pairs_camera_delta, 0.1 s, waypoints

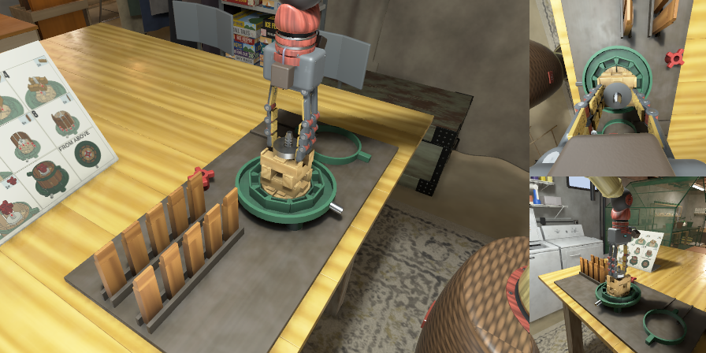R 44 -66 714, -3 78 63, -85 -35 40, 55. Camera 558, 2 -78 -63

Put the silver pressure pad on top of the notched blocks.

position x=+0 y=+1 z=+1 rotation rx=+0.2 ry=+0.4 rz=+0.3 grip=+12
